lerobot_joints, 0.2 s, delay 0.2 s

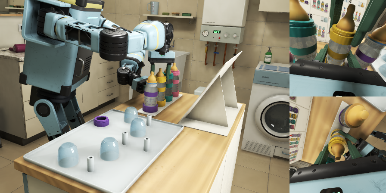R joints 91 32 -77 98 81 -98 137, 473 -144 138, 0 0 -100, -95 -30 0, 59. L joints 82 1 -113 95 -19 -74 -72, 475 -145 77, 88 -44 -18, -44 -90 -1, 57. Torso joints 498. Base. Camera 509 -1300 416, -8 95 -31, 99 10 5
{"right_j1.pos": 90.6, "right_j2.pos": 32.2, "right_j3.pos": -76.7, "right_j4.pos": 98.0, "right_j5.pos": 81.1, "right_j6.pos": -98.4, "right_j7.pos": 136.6, "right_grip.pos": 53, "left_j1.pos": 81.6, "left_j2.pos": 0.8, "left_j3.pos": -113.4, "left_j4.pos": 95.1, "left_j5.pos": -19.1, "left_j6.pos": -74.1, "left_j7.pos": -72.2, "left_grip.pos": 52, "t1.pos": 497.8, "forward.pos": 0.0, "left.pos": 0.0, "turn_left.pos": 0.0}

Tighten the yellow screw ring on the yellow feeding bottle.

{"right_j1.pos": 90.2, "right_j2.pos": 32.3, "right_j3.pos": -76.1, "right_j4.pos": 98.5, "right_j5.pos": 80.6, "right_j6.pos": -98.3, "right_j7.pos": 143.4, "right_grip.pos": 49, "left_j1.pos": 81.4, "left_j2.pos": 0.5, "left_j3.pos": -113.3, "left_j4.pos": 94.9, "left_j5.pos": -19.0, "left_j6.pos": -75.0, "left_j7.pos": -72.5, "left_grip.pos": 43, "t1.pos": 497.8, "forward.pos": 0.2, "left.pos": 0.0, "turn_left.pos": 0.0}
